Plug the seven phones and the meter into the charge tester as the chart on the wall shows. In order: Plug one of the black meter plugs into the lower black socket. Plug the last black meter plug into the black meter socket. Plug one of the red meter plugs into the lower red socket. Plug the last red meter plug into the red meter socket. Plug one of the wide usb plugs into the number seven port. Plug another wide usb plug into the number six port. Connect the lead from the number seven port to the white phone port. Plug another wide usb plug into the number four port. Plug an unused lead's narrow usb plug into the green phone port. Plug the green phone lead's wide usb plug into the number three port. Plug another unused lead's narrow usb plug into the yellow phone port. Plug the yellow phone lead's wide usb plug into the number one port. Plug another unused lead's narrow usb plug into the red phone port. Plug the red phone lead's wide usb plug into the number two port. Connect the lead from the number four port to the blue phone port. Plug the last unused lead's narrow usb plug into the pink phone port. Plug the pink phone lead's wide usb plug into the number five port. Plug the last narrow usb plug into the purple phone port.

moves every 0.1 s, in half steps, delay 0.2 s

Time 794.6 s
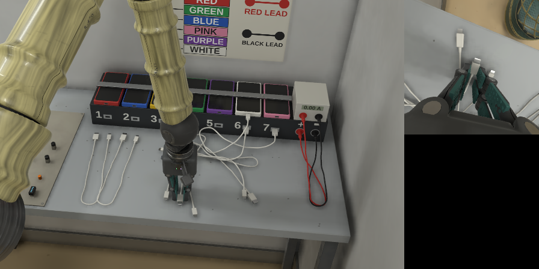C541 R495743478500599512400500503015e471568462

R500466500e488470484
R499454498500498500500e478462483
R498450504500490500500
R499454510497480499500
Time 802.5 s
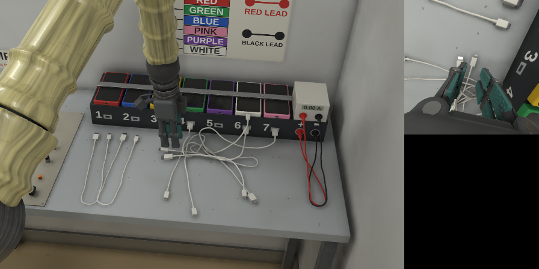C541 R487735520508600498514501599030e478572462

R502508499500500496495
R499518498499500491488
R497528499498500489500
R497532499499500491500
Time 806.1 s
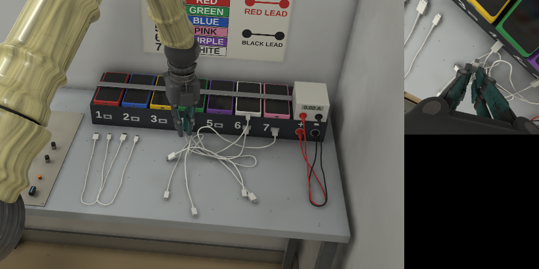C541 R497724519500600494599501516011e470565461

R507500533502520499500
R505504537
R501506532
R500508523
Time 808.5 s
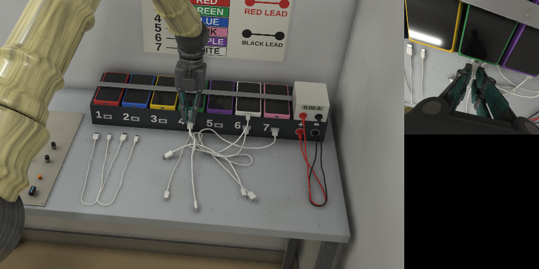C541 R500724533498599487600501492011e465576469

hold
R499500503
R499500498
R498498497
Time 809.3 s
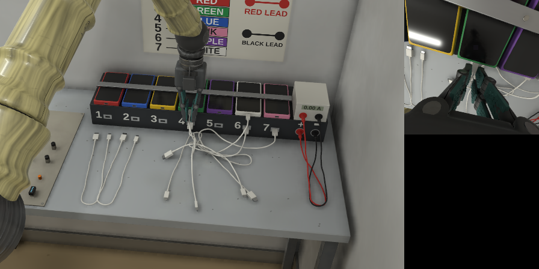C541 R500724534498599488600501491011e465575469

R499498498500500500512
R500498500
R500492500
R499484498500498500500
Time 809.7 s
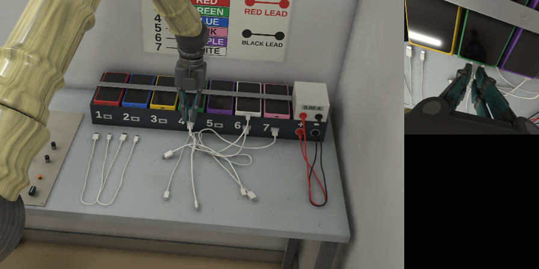C541 R500724534498599488600501491021e465575469

R497476492500488500500
R494474487500476500500
R491480482498458501500
R489488479498442501503
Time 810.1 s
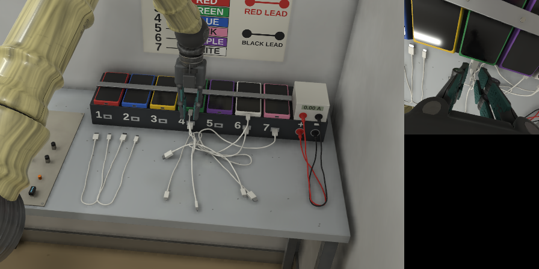C541 R499720533499599488600501498023e465571467

R487498475497430499500
R485502472497422499503
R485504472499418498500
R486504474499418498500
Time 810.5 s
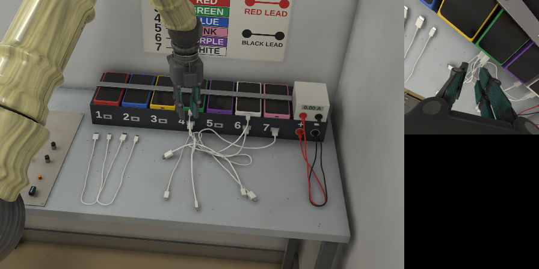C541 R497718528505599488591501542027e468567463

R486512474499418498500
R484518475499418498503
R484532475499420498500
R484544475499422498500
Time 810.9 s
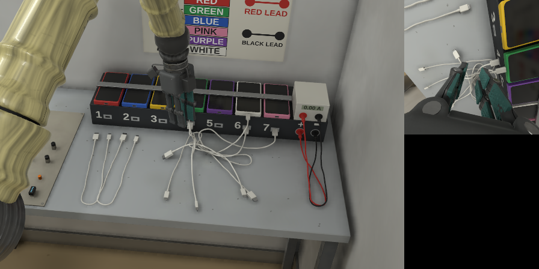C541 R494720522512599493549500587030e471563459

R487552475499426498500
R487552480499434498500
R490540485500452500500
R494524490500470500500
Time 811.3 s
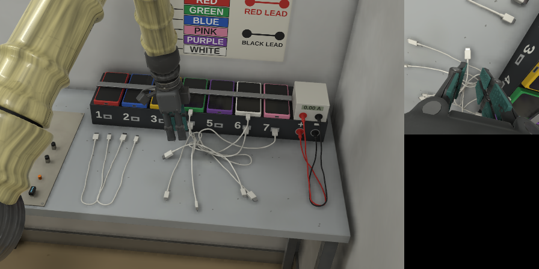C541 R491730517515599501493500600031e474567460

R497510495502486499500
hold
hold
hold
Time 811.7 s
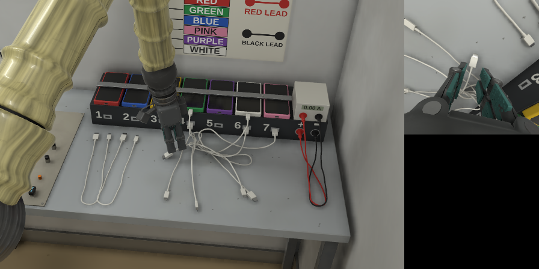C541 R490735515515599504473500596031e474568461

R499502498502502492500
R497504499504502483500
R493502500503500486500e423500527
R496498500e484500505
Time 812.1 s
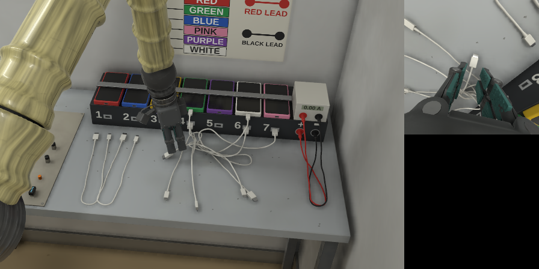C541 R490735515519598505474500597031e464568465

Re524500492
Re537502488
Re544502487
Re545504486
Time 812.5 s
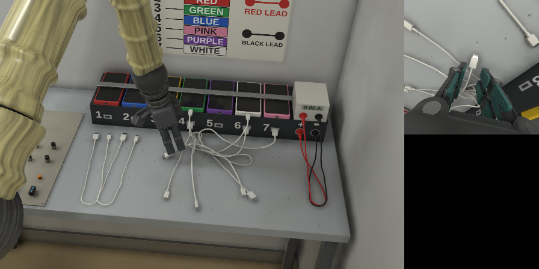C541 R490735514523597506474500597031e466568464

Re549506484
R502502499e553510483
R502502499e557512481
R497502499501500497495e545512486
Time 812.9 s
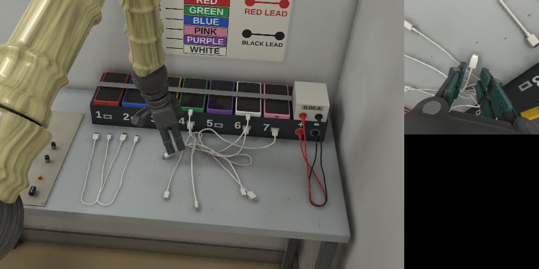C541 R489735515523597506474500597031e476569461

R496504498504502483500e472504515
R495508496509502469500e397500546
R492514498508500464500e379510555
R493518500506500472500
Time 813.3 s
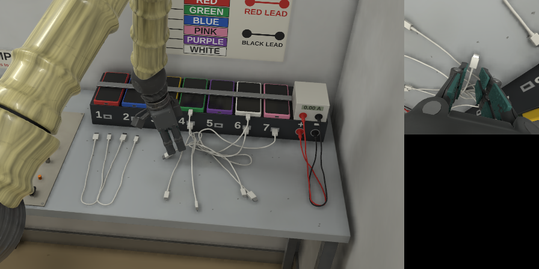C541 R490736514531595508475500597026e472571464

R497520499504500483500
R501518497502500492500
R499510498
hold
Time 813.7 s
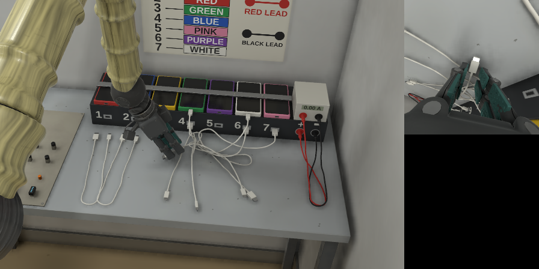C541 R489740514546588511475501597026e457575471

R500500500500500500474
R500500500
hold
hold
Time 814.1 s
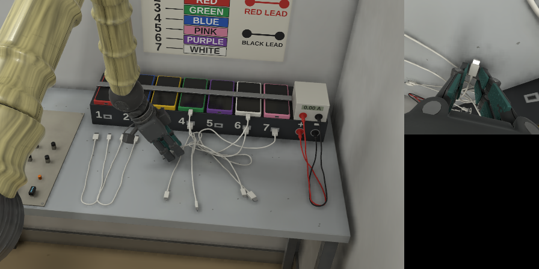C541 R488741514547588512475500597015e457575471

hold
hold
hold
hold
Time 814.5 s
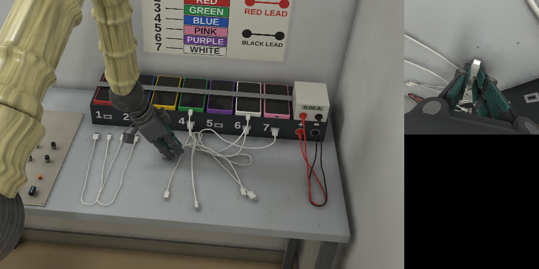C541 R488741514547588512475501597015e457575471

R500490500500502500500
R500478500500504500500
R498460504500516504500
R494446506500532507500
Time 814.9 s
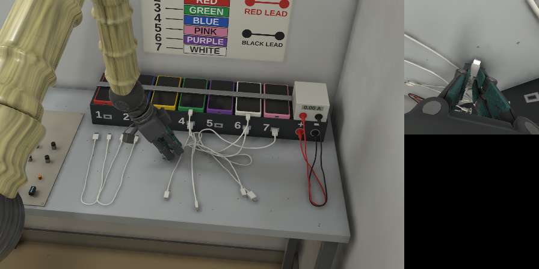C541 R488740514547588511476500597015e457574470

R490438511499550513500e581470456
R489438516500566519500
R488454519502576522500
R485472521507582522500
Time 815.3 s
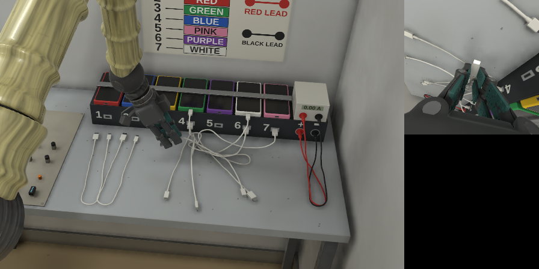C541 R487728516542591499505499600015e471567462

R482496523511584521500e561528488
R483516525513584520500
R486532523516584518500
R485538526520586516500
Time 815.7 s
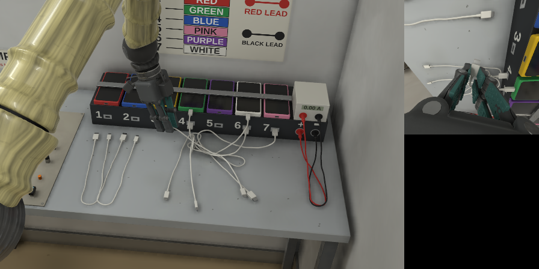C541 R483724521521596484561499580015e483572459

R484538524522586512500
R485534526521582508500
R488534526519570504500
R492530524517554501500e482512516
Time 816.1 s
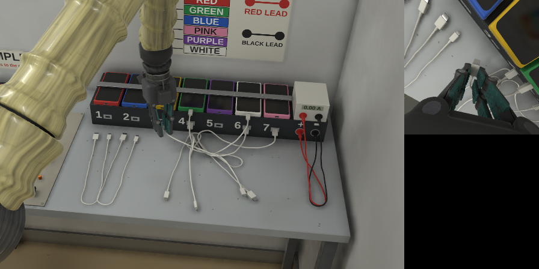C541 R480731526502600490596500528015e485577461

R496520519512534500500e484508512
R499510513504518500500e489506509
R498504508
hold
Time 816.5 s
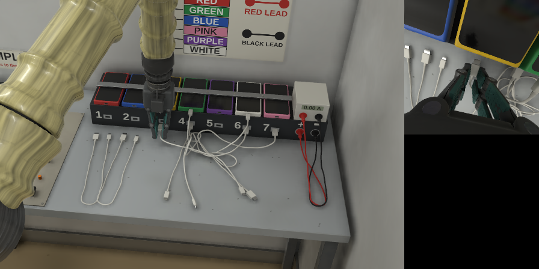C541 R479737531500600500600500493015e482579464

hold
hold
hold
hold
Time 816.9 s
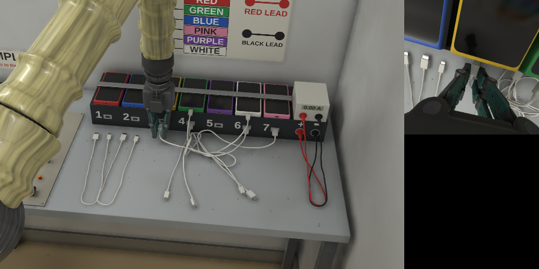C541 R479737531500600500600500491015e482579464

hold
hold
hold
hold
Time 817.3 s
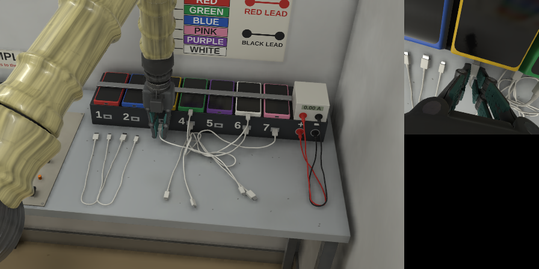C541 R479737531500600500600500492015e482579464

hold
hold
hold
hold
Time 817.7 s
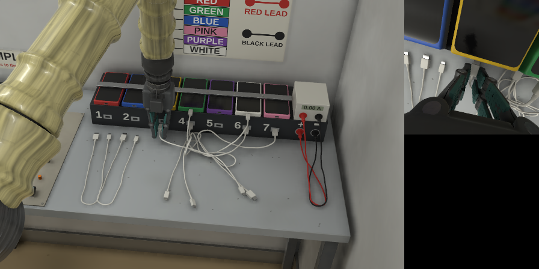C541 R479737531500600500600500492015e482579464

hold
R500498504503500501500
R502498511
R501498513501500502500
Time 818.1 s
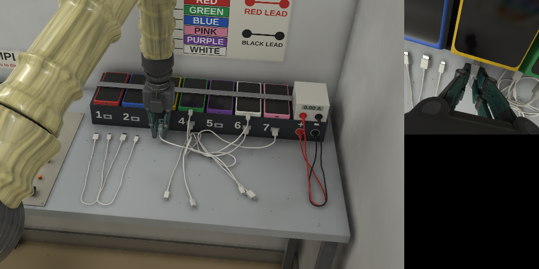C541 R479737532500600500600500492015e482579464

R500500512
R500500512
R501500513
R501500516
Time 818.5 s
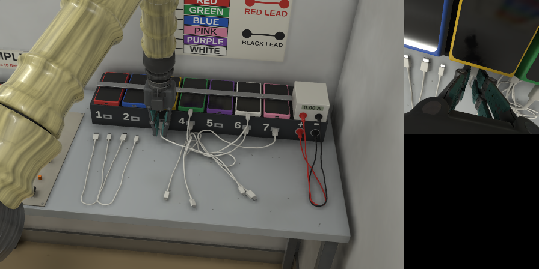C541 R479737534499600501600501492015e483581464

R502500518
R502500518
R500500512
R499500503
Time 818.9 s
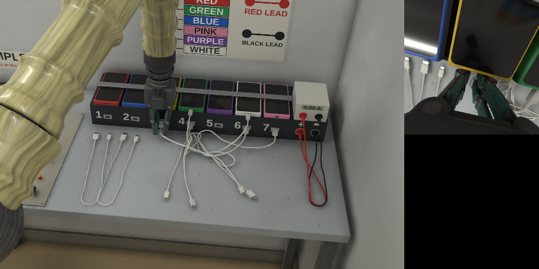C541 R479737536499600500600501492015e483582465

R501500497
R500500496
hold
hold
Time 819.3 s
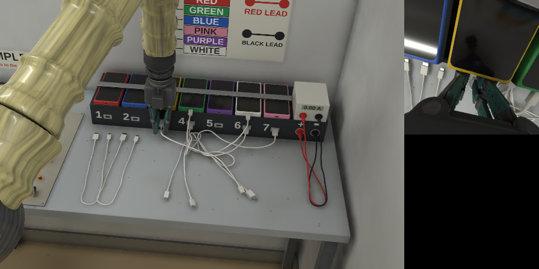C541 R479737536499600501600501492015e482581465

hold
hold
hold
hold
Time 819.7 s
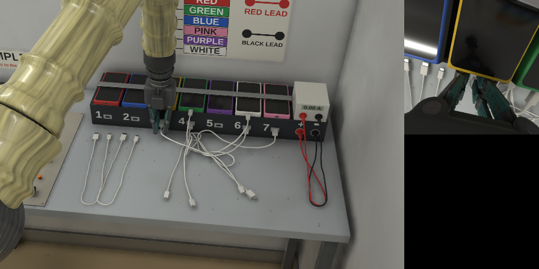C541 R479737536499600501600501492015e482581465

hold
hold
hold
hold
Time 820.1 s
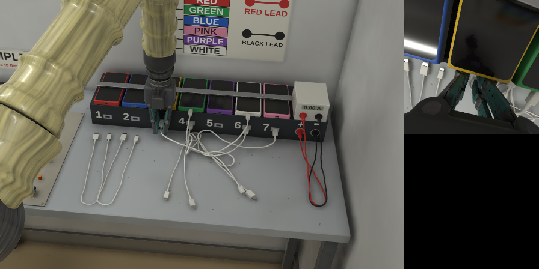C541 R479737536499600501600501492015e482581465

R500498500500500500500
hold
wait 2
R499498498500500500512
hold
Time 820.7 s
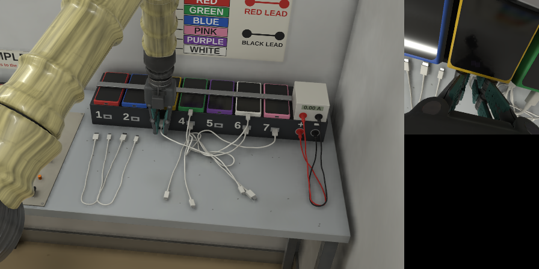C541 R479737536499600501600501492015e483581465

R499500498
hold
hold
R500494500
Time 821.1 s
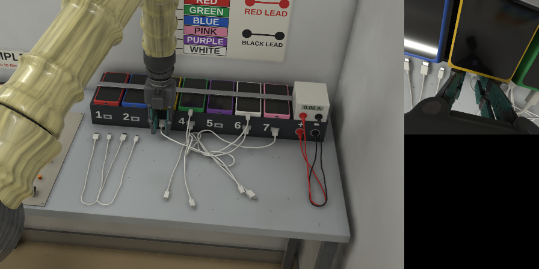C541 R479737535499600501600501492027e483581465

R499486498
R490478495
R476474492497498499503
R454478487496496500500
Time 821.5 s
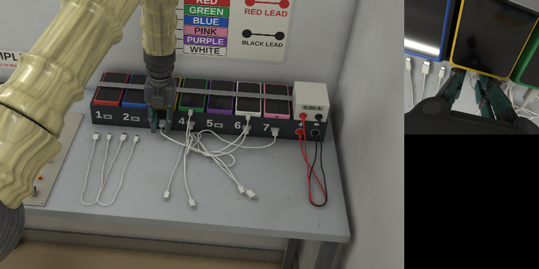C541 R479734535499600501600501492027e482579464

R430486483496494500500
R412498480493492500500
R399508478492492498500
R401512482492492498500
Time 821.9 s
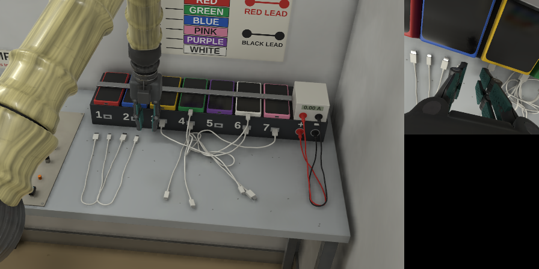C541 R465732531499600498600501496030e473574465

R408512482493492500500
R429510485494494502500
R451508490496496500500
R475504494
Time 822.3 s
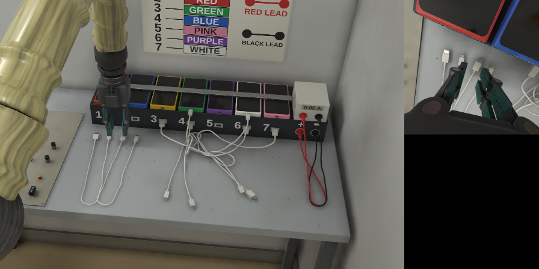C541 R446734528500600492600500502030e460574470

hold
hold
R500500500
R498500501500498500497
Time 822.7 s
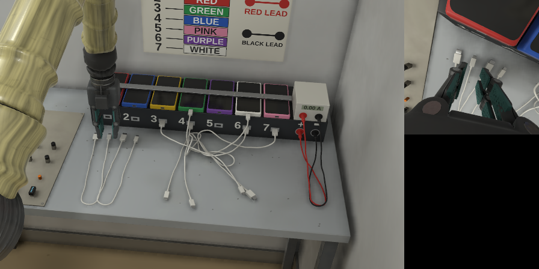C541 R442735527500600491600500502030e458574471

R498506501e507504500
R497514499500500500493
R497526499
R496536500
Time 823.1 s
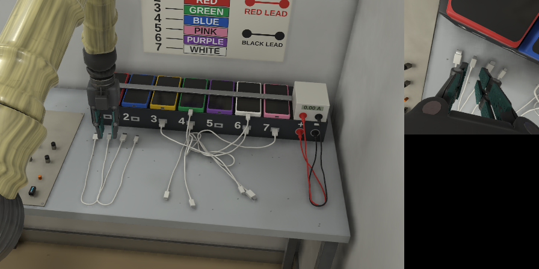C541 R442736527500600491600500503021e458576471

R496534500
R498522501502500499500
R500510500
hold
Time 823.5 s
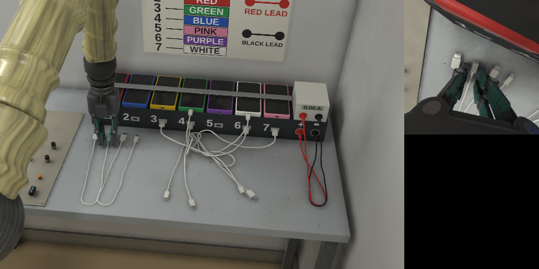C541 R442743527500600491600500503020e457581474

R499502498
R499502498500500500479
hold
hold
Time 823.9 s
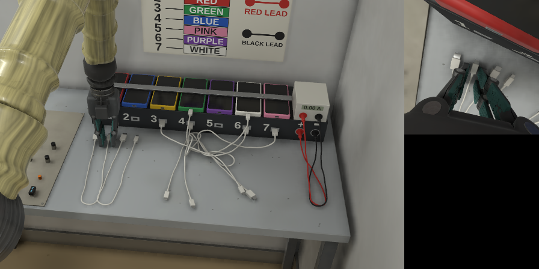C541 R441743527500600492600500503020e457580474

hold
hold
hold
hold
